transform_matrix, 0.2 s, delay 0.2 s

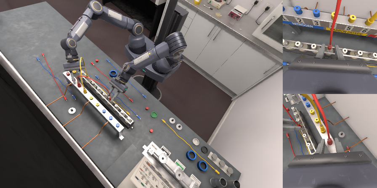R 684 -85 177, 32 64 -70, 90 -44 1, 32. L 583 102 118, 71 5 -70, 7 -100 0, 32. Base. Camera 904 463 956, -49 -24 -84, -67 72 18
right matrix: 0.301 0.900 0.317 0.684 0.636 -0.436 0.636 -0.085 0.711 0.010 -0.703 0.177; gripper: 0.032
left matrix: 0.701 0.070 0.710 0.583 0.051 -0.998 0.048 0.102 0.711 0.002 -0.703 0.118; gripper: 0.032
base: 0.000 0.000 0.000

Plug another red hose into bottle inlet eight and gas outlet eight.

right matrix: 0.301 0.900 0.316 0.676 0.636 -0.436 0.636 -0.105 0.710 0.009 -0.704 0.193
left matrix: 0.702 0.069 0.709 0.563 0.050 -0.998 0.048 0.102 0.711 0.002 -0.703 0.135
